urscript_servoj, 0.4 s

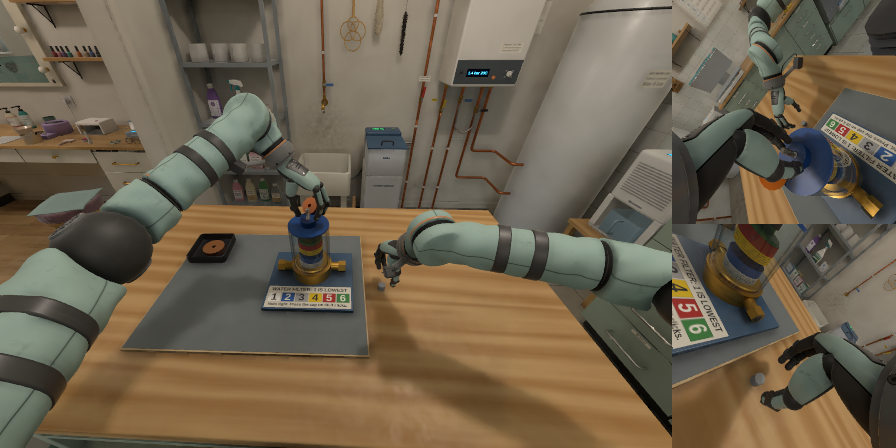R joints 83 55 -75 103 76 -70 75, 561 -104 52, 0 0 -100, 94 34 0, 44, tips 13 11 104, 18 67 105, 3 67 105. L joints 92 33 -46 49 142 -114 -25, 597 73 192, 1 1 -100, 17 99 1, 28, tips 12 -19 105, 17 -59 106, 3 -59 106. Torso joints 237. Base. Head 1 28. Camera 158 1 487, 81 2 -59, 2 -100 0
servoj([1.4481, 0.9543, -1.3015, 1.8027, 1.3302, -1.2153, 1.3105]) # right
rq_move(116) # right
set_thumb([0.013, 0.011, 0.104]) # right
set_index([0.018, 0.067, 0.105]) # right
set_middle([0.003, 0.067, 0.105]) # right
servoj([1.6139, 0.5724, -0.7976, 0.8476, 2.4805, -1.9865, -0.4280]) # left
rq_move(168) # left
set_thumb([0.012, -0.019, 0.105]) # left
set_index([0.017, -0.059, 0.106]) # left
set_middle([0.003, -0.059, 0.106]) # left
set_torso([0.237])
set_base([0.000, 0.000, 0.0000])
set_head([0.0240, 0.4954])

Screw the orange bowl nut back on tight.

servoj([1.4474, 0.9546, -1.3016, 1.8016, 1.3301, -1.2143, 1.3091]) # right
set_thumb([0.013, 0.011, 0.105]) # right
servoj([1.5549, 0.8222, -0.9467, 1.4173, 1.9340, -1.4379, 0.4271]) # left
rq_move(115) # left
set_thumb([0.012, -0.011, 0.105]) # left
set_index([0.017, -0.068, 0.106]) # left
set_middle([0.003, -0.068, 0.106]) # left
set_base([0.000, 0.000, 0.0001])
